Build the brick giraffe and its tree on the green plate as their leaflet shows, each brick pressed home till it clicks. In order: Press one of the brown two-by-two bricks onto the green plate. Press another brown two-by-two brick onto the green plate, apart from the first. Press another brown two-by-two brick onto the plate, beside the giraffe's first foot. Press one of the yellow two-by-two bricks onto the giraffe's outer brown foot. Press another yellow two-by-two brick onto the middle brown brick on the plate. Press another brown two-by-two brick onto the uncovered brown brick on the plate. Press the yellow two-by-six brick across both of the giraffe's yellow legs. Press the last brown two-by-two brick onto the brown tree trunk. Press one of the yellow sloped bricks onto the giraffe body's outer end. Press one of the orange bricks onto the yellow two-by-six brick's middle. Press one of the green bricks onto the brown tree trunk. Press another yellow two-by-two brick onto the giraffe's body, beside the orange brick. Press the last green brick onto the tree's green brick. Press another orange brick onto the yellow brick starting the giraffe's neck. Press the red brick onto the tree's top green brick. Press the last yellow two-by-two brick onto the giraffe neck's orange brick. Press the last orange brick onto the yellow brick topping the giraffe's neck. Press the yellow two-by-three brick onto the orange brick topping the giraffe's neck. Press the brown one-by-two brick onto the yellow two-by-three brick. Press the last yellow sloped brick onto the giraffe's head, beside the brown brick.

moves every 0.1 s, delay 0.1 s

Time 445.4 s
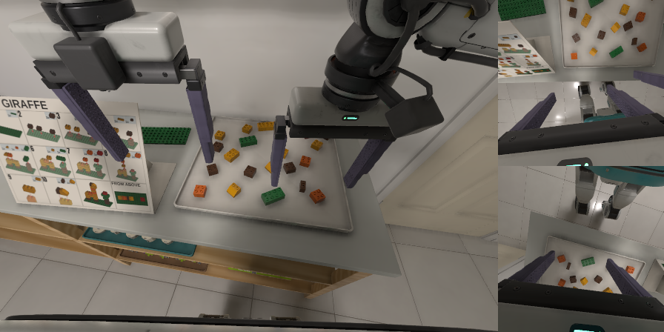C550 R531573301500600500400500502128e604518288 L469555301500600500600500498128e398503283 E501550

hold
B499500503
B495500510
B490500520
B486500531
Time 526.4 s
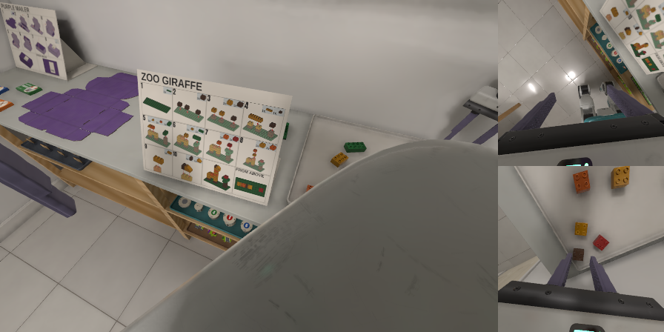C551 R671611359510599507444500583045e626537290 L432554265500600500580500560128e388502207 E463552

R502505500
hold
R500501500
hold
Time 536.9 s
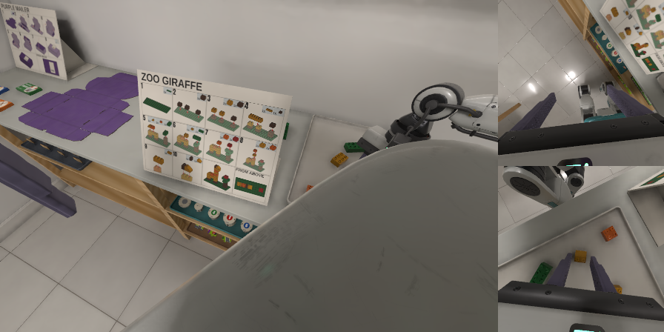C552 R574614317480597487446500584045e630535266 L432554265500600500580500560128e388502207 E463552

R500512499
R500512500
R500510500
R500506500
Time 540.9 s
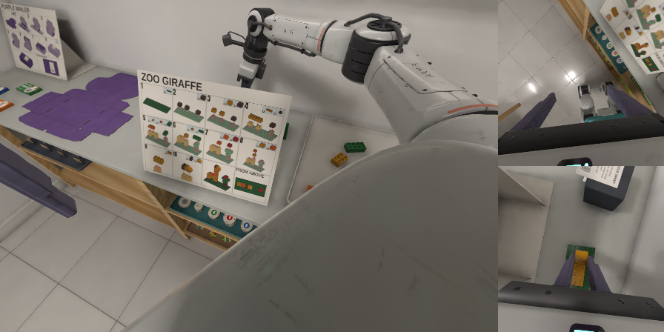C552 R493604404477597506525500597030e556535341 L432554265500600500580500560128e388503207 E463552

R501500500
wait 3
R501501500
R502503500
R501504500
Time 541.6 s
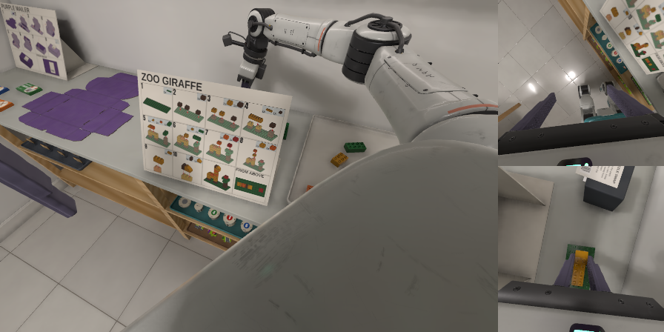C551 R494604404477597506525500597030e557535341 L432554265500600500580500560128e388503207 E463552

R500505500
R500507500
R500510500
R500514500
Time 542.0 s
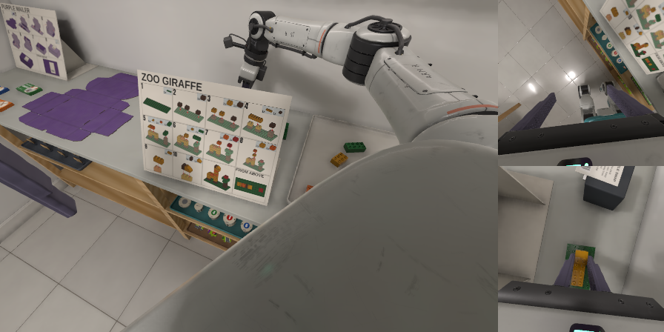C551 R494605404476597506525500597030e557535342 L432554265500600500580500561128e388503207 E463552

R500514500
R501514500
hold
hold
R500509500
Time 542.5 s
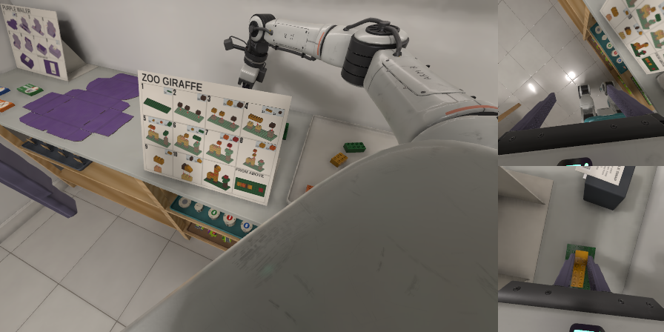C551 R494606404476597506525500597030e557536342 L432554265500600500580500560128e388503207 E463552

R501504500500499499512
R500503500
R500503500500500499500
hold
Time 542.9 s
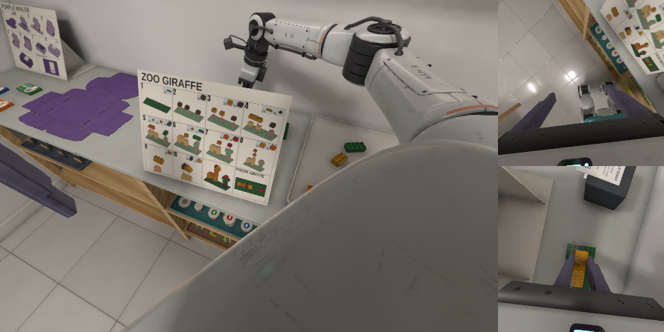C551 R494606404476597506525500597030e557536341 L432554265500600500580500561128e388503207 E463552

hold
hold
R501498500
R502492499
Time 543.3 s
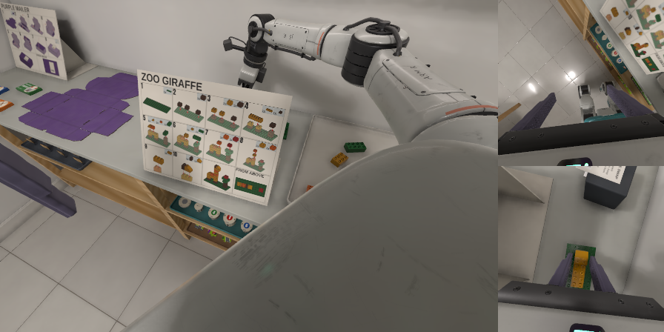C551 R494607404477597506525500597042e557536341 L432554265500600500580500560128e388503207 E463552

R505486497
R516482492500501500500e522488498
R529483485499502499500
R540489480499503499500
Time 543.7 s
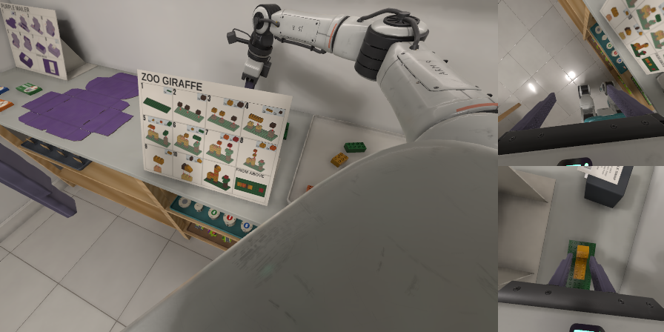C552 R499601401477597507526499597042e562533341 L432554265500600500580500560128e388503207 E463552

R546495477499503499500
R549499476499504499500
R549502475499504499500
R549504475499503499500
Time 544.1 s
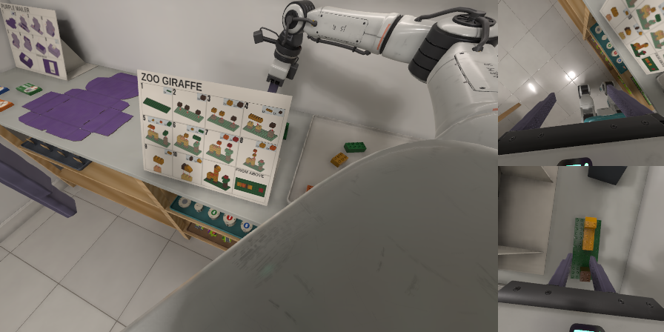C552 R519599391479597508531499595042e584531335 L432554265500600500580500560128e388503207 E463552

R549504475499503498500
R549505475499504498500
R548505475498504499500
R549505475498503499500
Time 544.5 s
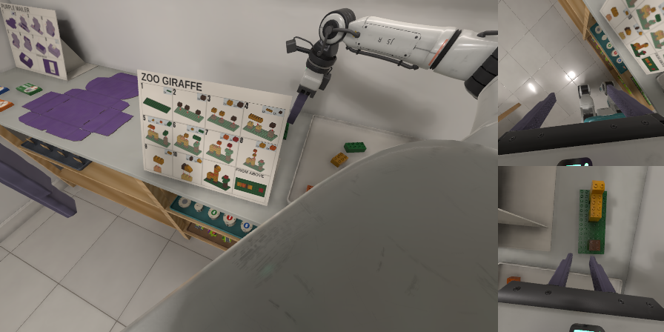C552 R540600381481598508536499593042e603533323 L432554265500600500580500560128e388503207 E463552

R549505475499503499503
R549505475499504498500
R548504476499503498500e524508463 Le500500500
R548504476498503499500e521510462
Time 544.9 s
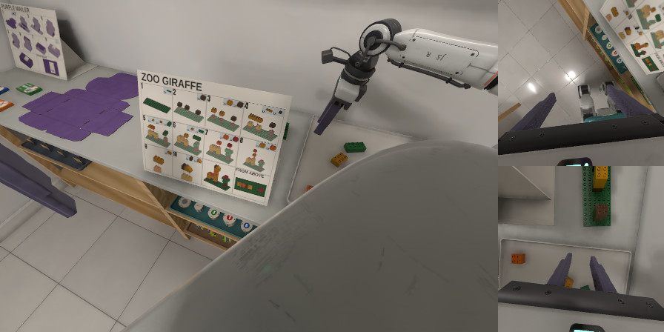C551 R562602370483598508541499591045e617535307 L432554265500600500580500561128e388503207 E463552

R548505476498504499500e519508460
R548505475499504498500e516505460
R548504475499503498500e513506460
R548504475499503499500
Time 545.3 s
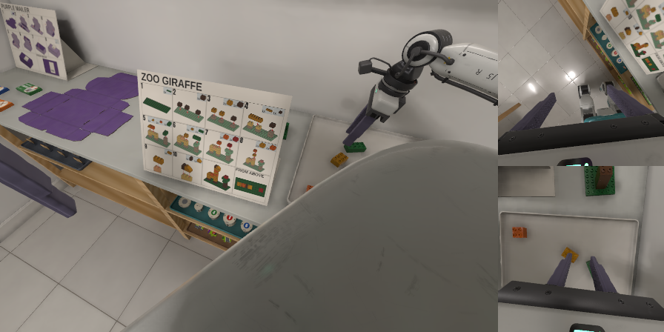C552 R583604359485599508546500589045e626539289 L432554265500600500580500560128e388503207 E463552

R549505476499504499500
R549505475499504498500
R548504476499504499500e503503467
R548505476499503499500e501505471
